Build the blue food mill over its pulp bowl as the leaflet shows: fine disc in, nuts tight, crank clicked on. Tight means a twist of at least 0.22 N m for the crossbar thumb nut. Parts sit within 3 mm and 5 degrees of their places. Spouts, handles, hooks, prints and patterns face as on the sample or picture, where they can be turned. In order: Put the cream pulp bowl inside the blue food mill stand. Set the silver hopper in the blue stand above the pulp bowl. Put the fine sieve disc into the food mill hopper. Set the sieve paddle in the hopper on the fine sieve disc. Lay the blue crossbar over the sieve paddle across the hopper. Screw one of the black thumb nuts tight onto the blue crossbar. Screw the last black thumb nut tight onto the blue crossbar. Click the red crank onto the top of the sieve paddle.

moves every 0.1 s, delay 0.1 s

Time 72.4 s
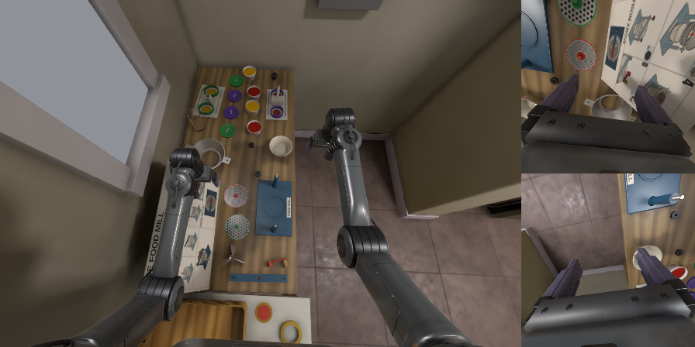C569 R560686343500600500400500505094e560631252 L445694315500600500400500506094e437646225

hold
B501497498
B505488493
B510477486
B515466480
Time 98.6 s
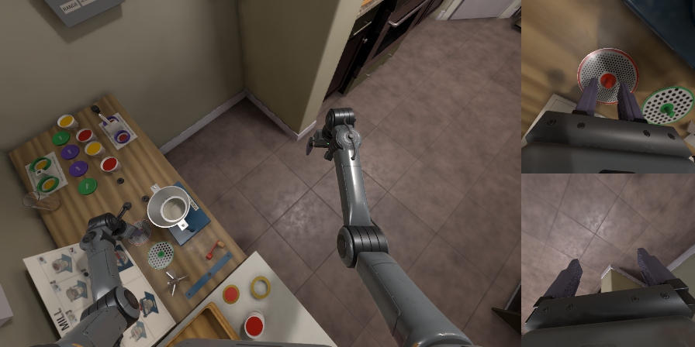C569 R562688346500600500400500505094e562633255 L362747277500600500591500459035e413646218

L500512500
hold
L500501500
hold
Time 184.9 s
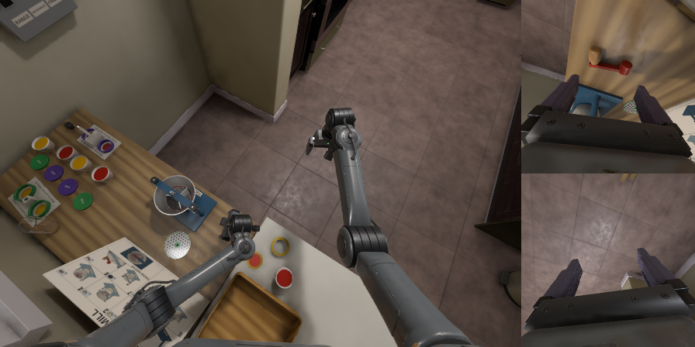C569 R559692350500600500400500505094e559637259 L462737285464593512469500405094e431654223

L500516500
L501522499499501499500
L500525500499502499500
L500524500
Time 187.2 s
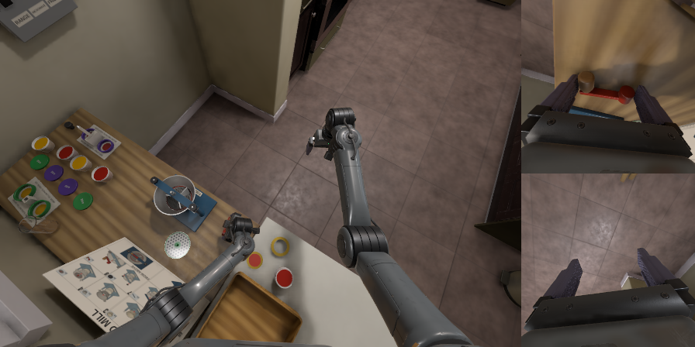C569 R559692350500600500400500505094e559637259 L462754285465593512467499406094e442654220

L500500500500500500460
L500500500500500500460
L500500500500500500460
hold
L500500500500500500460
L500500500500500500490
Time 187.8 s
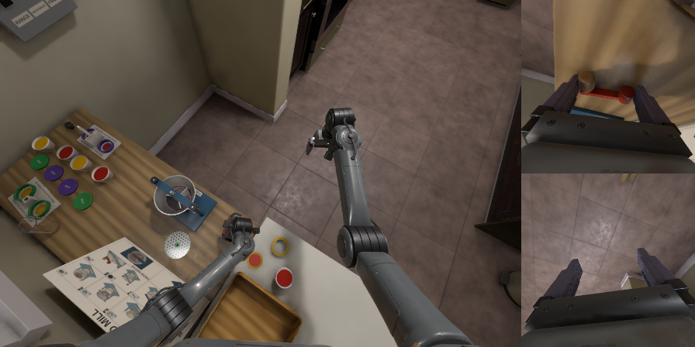C569 R559692350500600500400500505094e559637259 L462754285465593512467499406090e442654220

L500500500500500500490
L500500500500500500490
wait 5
R500498500 L500497500
R500491500e500491500 L500491500e500491499
R500483500e500482500 L500483500e501482499
R500478501e500478500 L501478501e500478499
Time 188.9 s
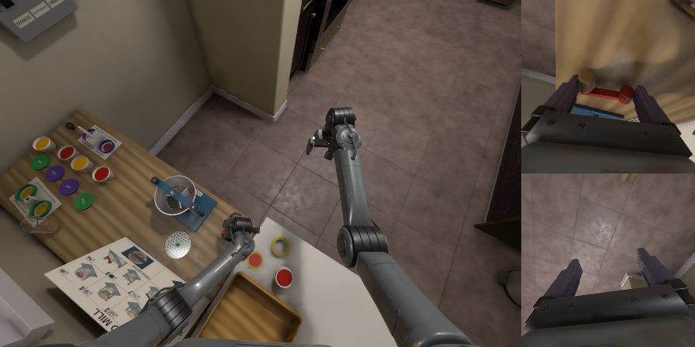C569 R559690350500600500400500505094e559637259 L462753285465593512467499406090e442654220

R500479500e500479500 L500479500e500479499
R500484500e500481500 L499484499e501481500
R500492500e500490500 L500492500e501489500
hold
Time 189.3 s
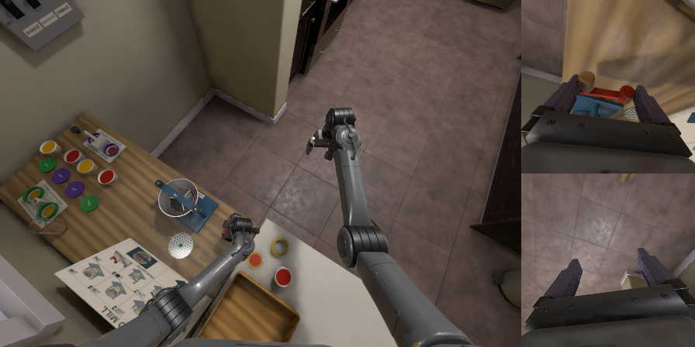C569 R561690349500600500400500504094e562636259 L465753284465593511468499405090e445653218

hold
hold
hold
Le496500501
Le486500504
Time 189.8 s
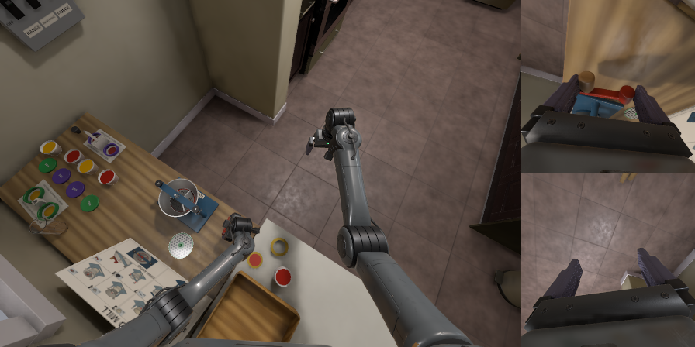C569 R561691349500600500400500504094e562636258 L465753284465593511468499405090e445653218

Le479500508
Le477499509
Le478498509
Le480498510
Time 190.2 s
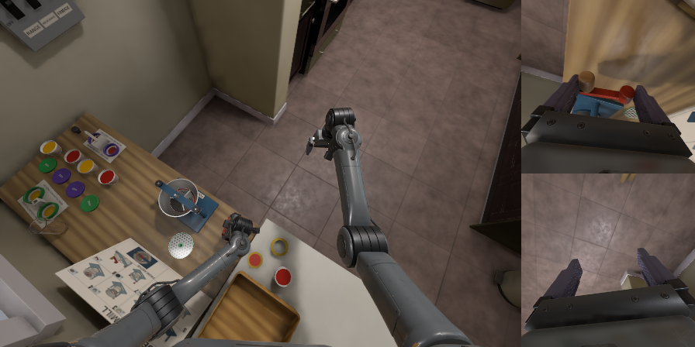C569 R561691349500600500400500504094e562636258 L465753284464593511468499405090e438653221

Le482497510
Le484497511
Le487496511
L500499500e488496511
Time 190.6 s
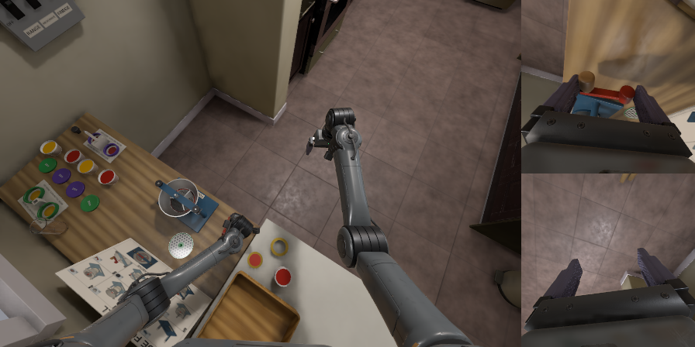C569 R561691349500600500400500504094e562636258 L465753284465593512468499405090e430652226

L501486500500499499500e485497504
L501469500500497499500
L500458500503492496500
L500452501508486491500
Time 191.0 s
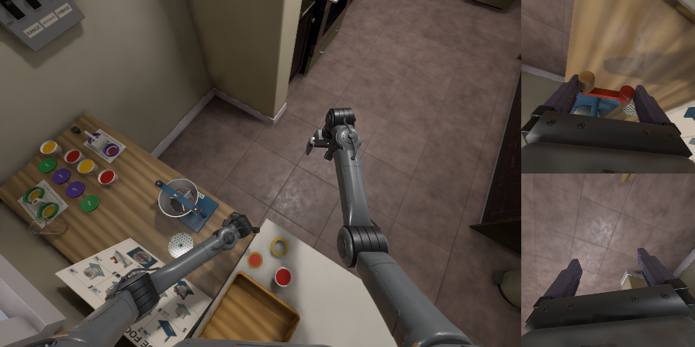C569 R561691349500600500400500504094e562636258 L465746284465593511470500405090e423650228

L495451503509482489500
L489454507508480489500
L481462512508479487500
L472470516509480486500
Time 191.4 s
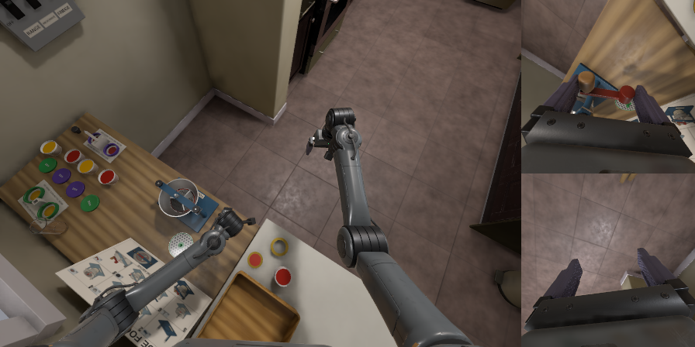C569 R561691349500600500400500504094e562636259 L463725285477596515495514401090e413649217

L466479519510481485500
L464485522511482484500e537504451
L465491521512483483500e554503459
L466496520513485483500e562502475
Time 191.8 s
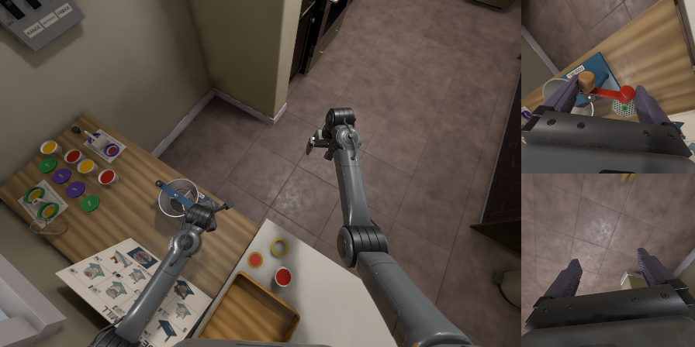C569 R561691349500600500400500504094e562636259 L450715293494597525528525407090e421650196

L468499517513487482500e555501494
L470499517513488480500e539502511
L471499517513489478500e525504524
L472499518514490476500e508505530
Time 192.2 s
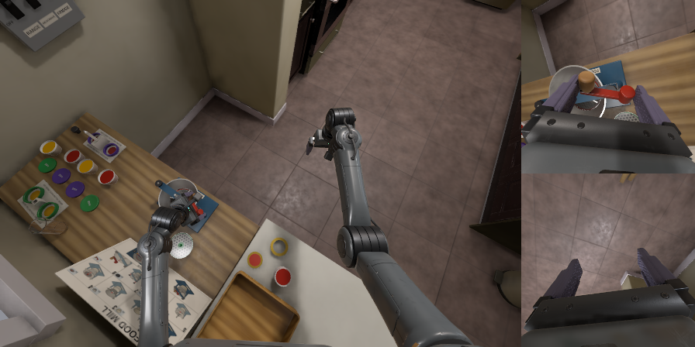C569 R561691349500600500400500504094e562636258 L435714302514589544555530422090e444651192

L469498520516489471500e485506534
L463496523517489466500
L461494523516492467500
L463494523514494471500e441495534
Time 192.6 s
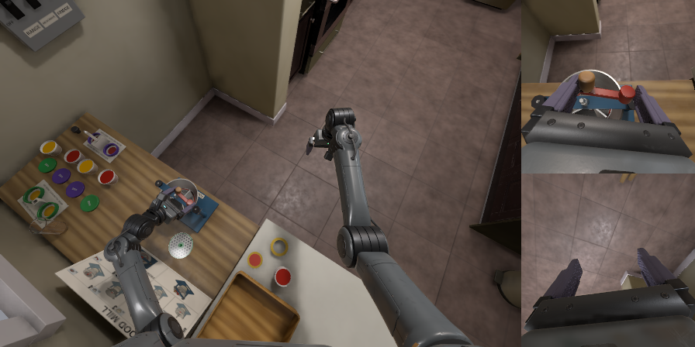C569 R561691349500600500400500504094e562636258 L421713311538564567578517439090e439653207

L470500518510496480500e444491524
L477507510506498490500
L488508504
hold
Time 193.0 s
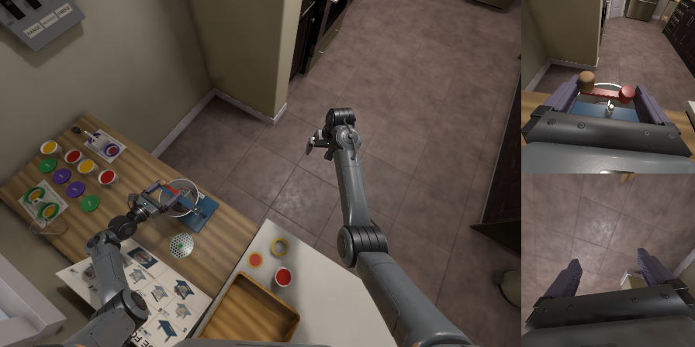C569 R561691349500600500400500504094e562636258 L407713319550537578584501446090e417650219

L501501500500500500500
hold
L500500500
L495503500501499500500
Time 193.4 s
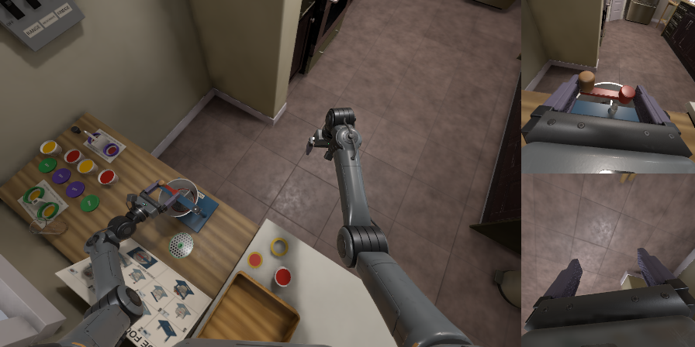C569 R561691349500600500400500504094e562636258 L407713319550537578584500446090e415650221

L490506500503499500500
L491508499502499500500
L495508499
L500509500
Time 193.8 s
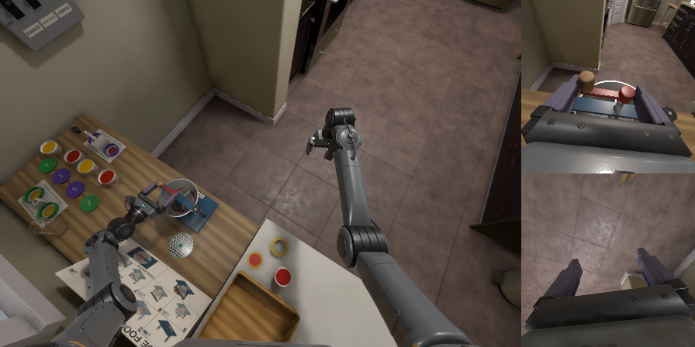C569 R561691349500600500400500504094e562636258 L404716319549534580585502447090e411648223

L500509501
L500510501
L500510500
L500506500
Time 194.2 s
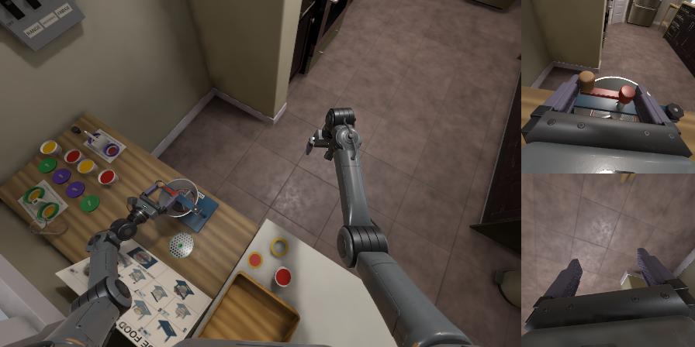C569 R561691349500600500400500504094e562636258 L403720319549535580585502447090e408646226

L500503499
L500503499
hold
hold
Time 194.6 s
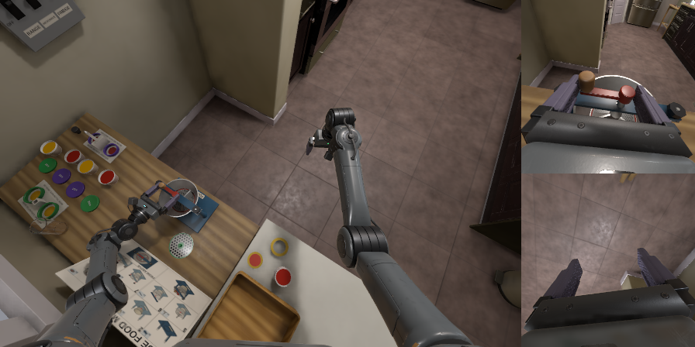C569 R561691349500600500400500504094e562636258 L403721319550534580585501447090e406645228

L501505499500500503500
L501508500500500505500
L501511500500500506500
L501513501500500507500
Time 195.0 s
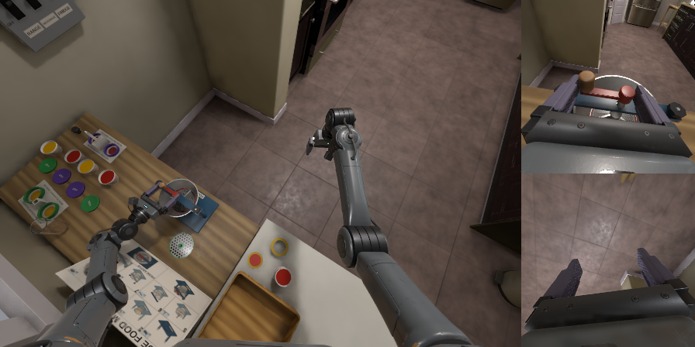C569 R561691349500600500400500504094e562636258 L404721319550534580585501447090e407645228

hold
hold
hold
L501511499
hold
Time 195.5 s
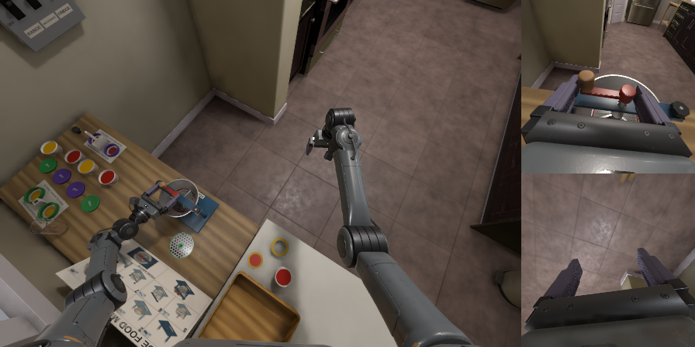C569 R561691349500600500400500504094e562636258 L404721320549534580584503446090e406645229

L501510499
L501504498499499502500
L500497498499499499500
L501491498
L500487499
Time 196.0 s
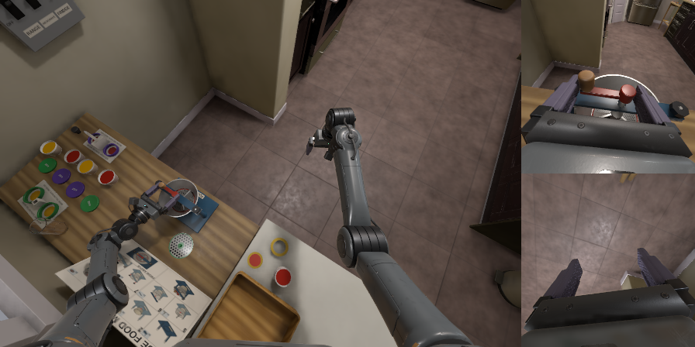C569 R561691349500600500400500504094e562636258 L404721319549535580585502447090e407646227

L500492499
hold
hold
hold
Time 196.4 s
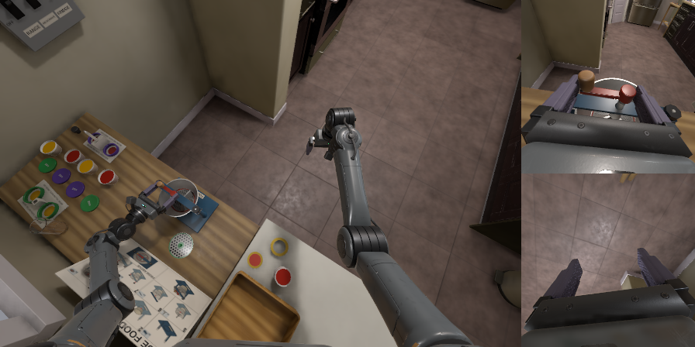C569 R561691349500600500400500504094e562636259 L403717319549535580585502447090e410648224

L501504500
L500508500
L500509500
L500509500
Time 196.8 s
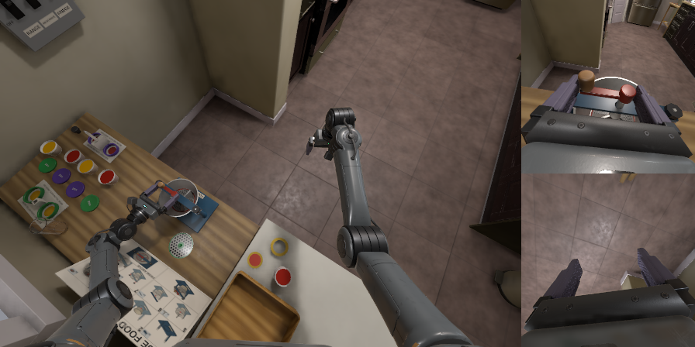C569 R561691349500600500400500504094e562636258 L404719319549534580585502447090e409647226

L501510500500501502500
L500509501499501504500
L500512501499500505500
L501515500499499507500
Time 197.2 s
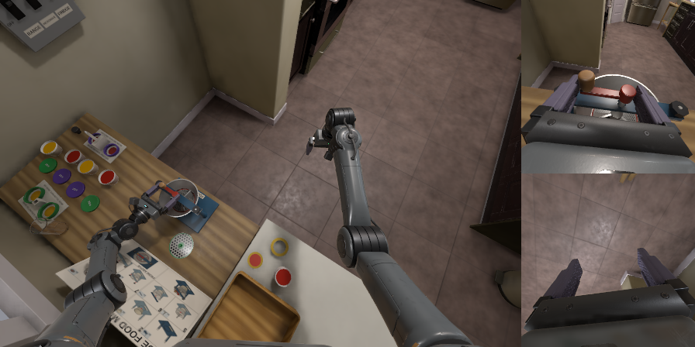C569 R561691349500600500400500504094e562636258 L404721319550535579584503446090e406645229

L501515500
L501513499
hold
hold
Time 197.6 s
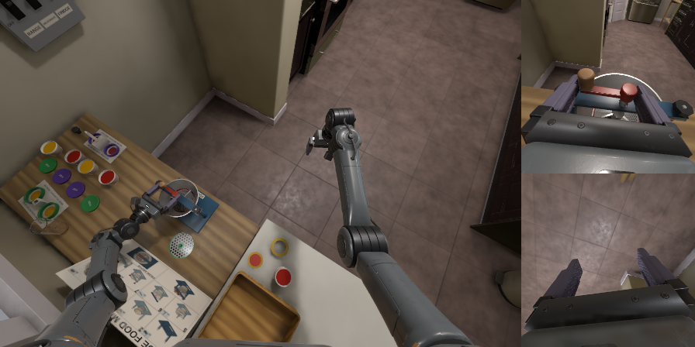C569 R561691349500600500400500504094e562636258 L404723320549536580584505447091e406645229

hold
L501504497499499501500
L500498497499500497500
L501492497500500497500
L500488499
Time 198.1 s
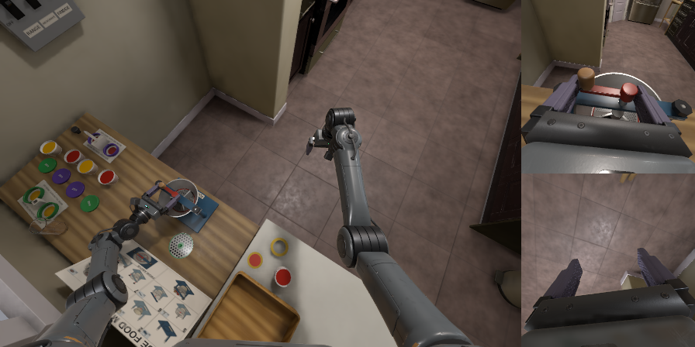C569 R561691349500600500400500504094e562636258 L403722319549535580585503447090e406645229

L501493498
hold
hold
hold
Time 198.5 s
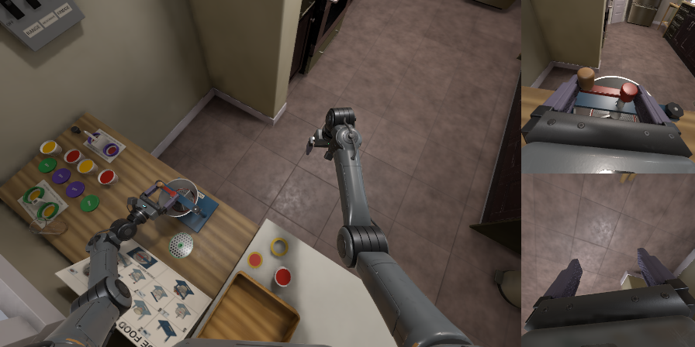C569 R561691349500600500400500504094e562636259 L403719319549535580585502447090e409647226

L500503501
L500506502
L500508501
L499508500
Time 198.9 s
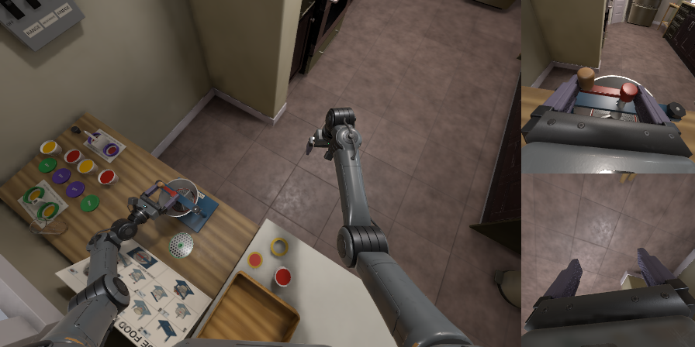C569 R561691349500600500400500504094e562636258 L404721319549534580585502447090e407646228

L499505500
hold
hold
hold
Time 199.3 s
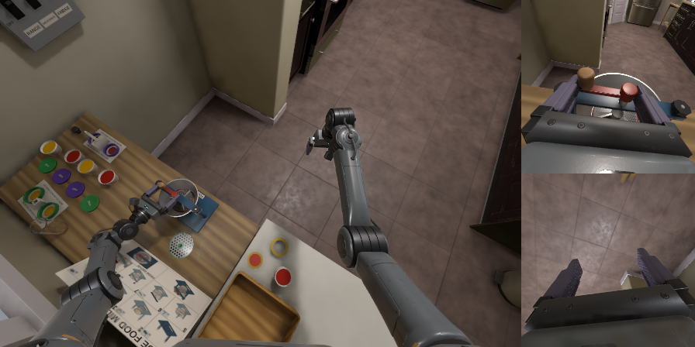C569 R561691349500600500400500504094e562636258 L403723319549534580585502447090e404644231

hold
L500501500500500500510
hold
hold
hold
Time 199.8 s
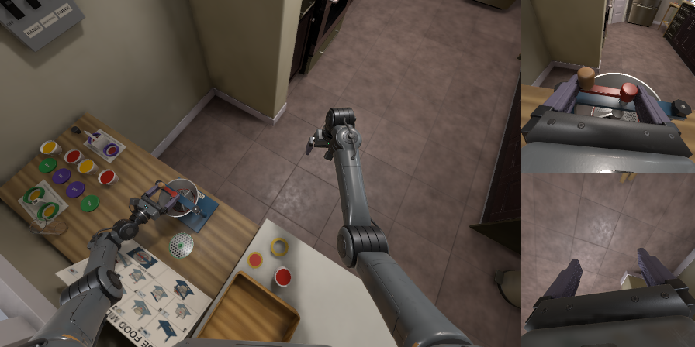C569 R561691349500600500400500504094e562636258 L403723319549534580585502447090e404643231

hold
hold
L501497501
L501486501500500499500
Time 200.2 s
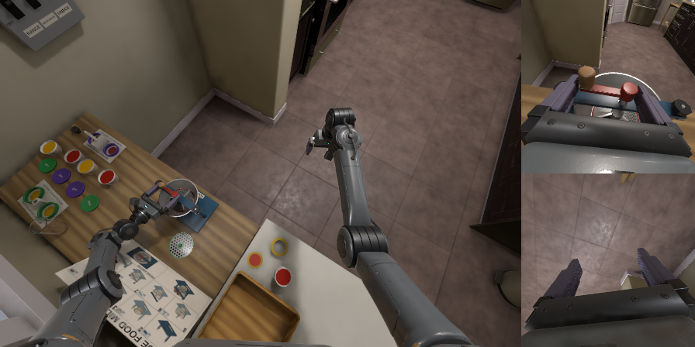C569 R561691349500600500400500504094e562636258 L403723319549534580585502447094e404643232

L500475499
L499473498499501504500e528514477
L499477499498503511500
L499483499497507519500
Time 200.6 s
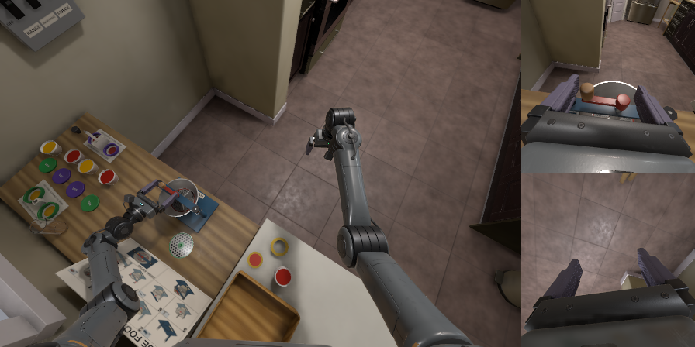C569 R561691349500600500400500504094e562636259 L403713319549538579584505446094e413649223

L499490498496511527500
L499494498496514530500
L501495498495517530460
L501495498493519529460
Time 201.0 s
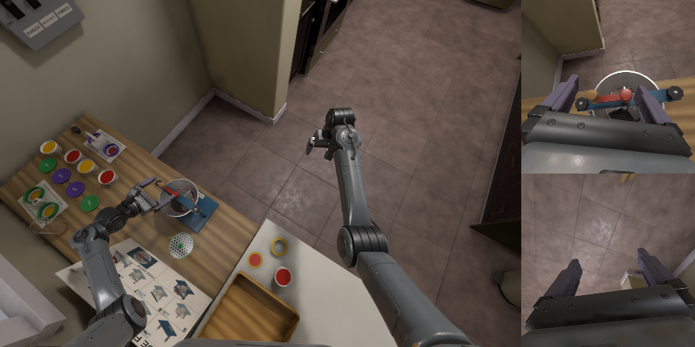C569 R561691349500600500400500504094e562636259 L403709318542561567565532431094e418651215

L502495498492520528460
L503496497491521527500
L504497496490523525460
L505498497489524523460
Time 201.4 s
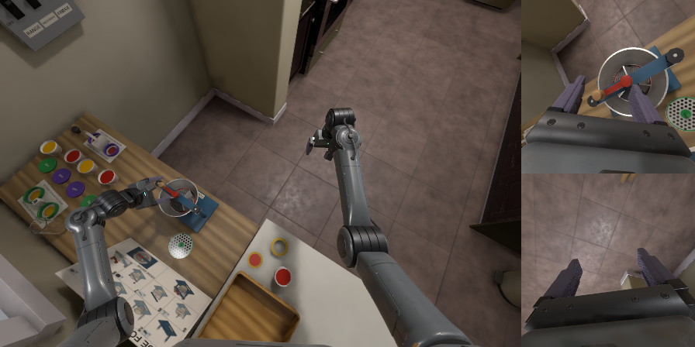C569 R561691349500600500400500504094e562636259 L404707317529584546523541412067e412649214

L506499497488525521460
L507500497488525518461
L506500497487525516500e485487535
L506499498488523513500e472476538
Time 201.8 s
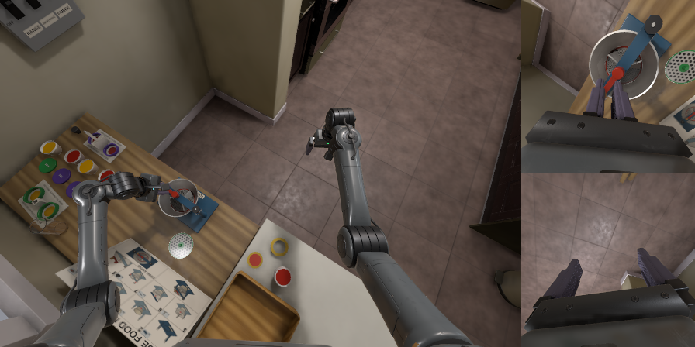C569 R561691349500600500400500504094e562636258 L407707315513597522477524406009e404645224

L506499499489518510500e461466536
L505501497490515508500e464463536
L505502496491513506500e476467534
L503501497494508503500e489480521
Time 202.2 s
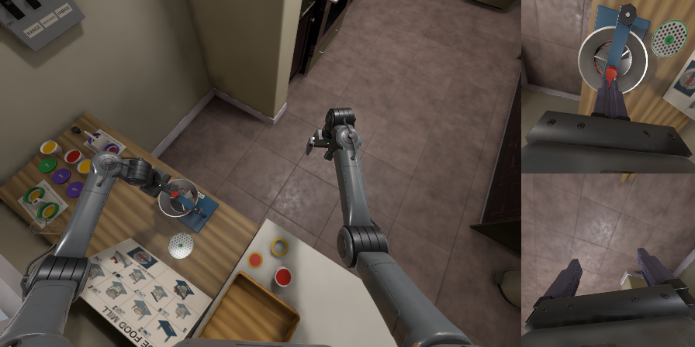C569 R561691349500600500400500504094e562636258 L409707314501600504449504414003e390632240

hold
hold
hold
L500512500
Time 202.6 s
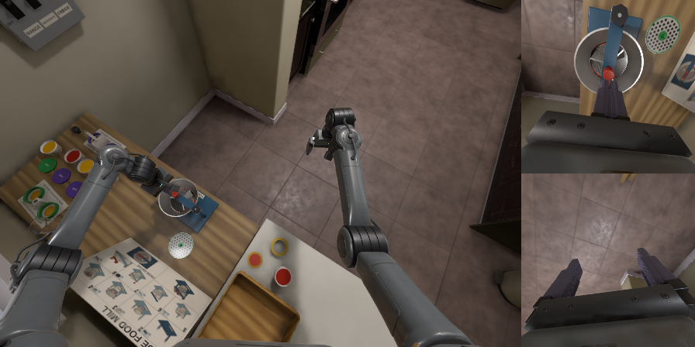C569 R561691349500600500400500504094e562636259 L410707314500600500445500416003e388627246

L500523499
L500526498500499499500
L500523499
L500517500500500500500
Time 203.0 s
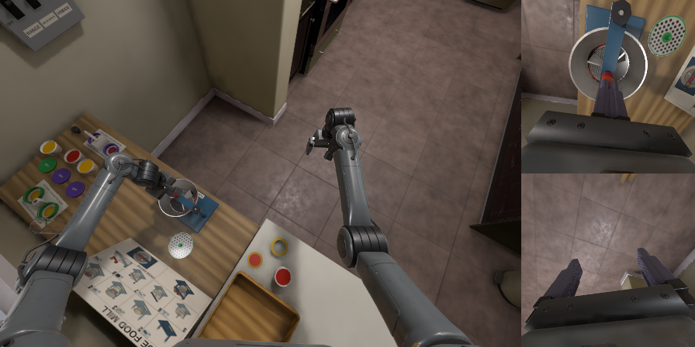C569 R561691349500600500400500504094e562636259 L410716313501600500446500416003e389629245

L500512500
L500509501
L500509499
L500514498
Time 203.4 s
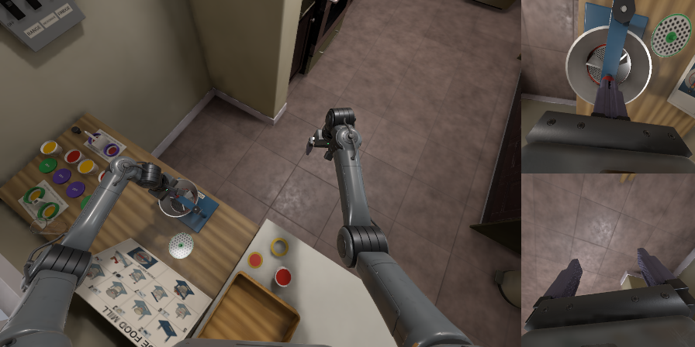C569 R561691349500600500400500504094e562636258 L410720314500600500446500416003e391630245

L500517498
L500518497
hold
hold
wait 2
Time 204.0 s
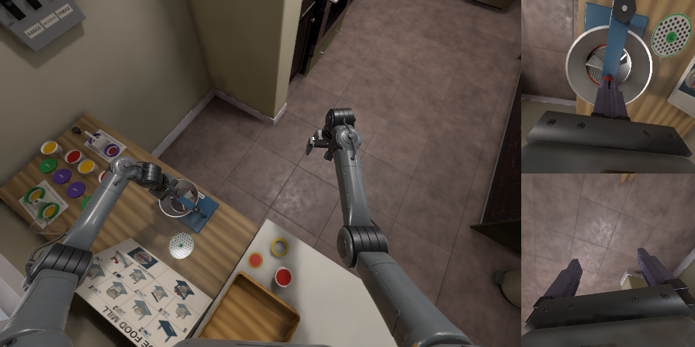C569 R561691349500600500400500504094e562636258 L410720314501600500446500416003e391630245

L500511497
L500506497
L500501498
L500496498500500500540
L500495499500500500540
